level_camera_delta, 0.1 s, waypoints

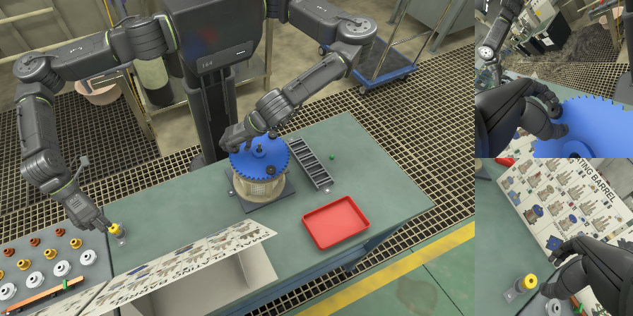R -410 700 289, 1 100 0, 69 -1 -73, 37, tips 13 14 104, 20 63 105, 5 64 105, -8 34 55, -18 32 50. L -34 639 475, 1 100 -1, 99 -1 -11, 37, tips 13 -16 104, 20 -65 106, 5 -65 105, -8 -34 55, -18 -32 49. Base. Camera 824, -5 82 57, 100 6 0

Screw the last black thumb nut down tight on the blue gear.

R501499501500500500501t499499500i501499500m500500500r500500499l500500500 L503500517501500500497t500500500i500502500m500502500r500500500l500499500 B500500500
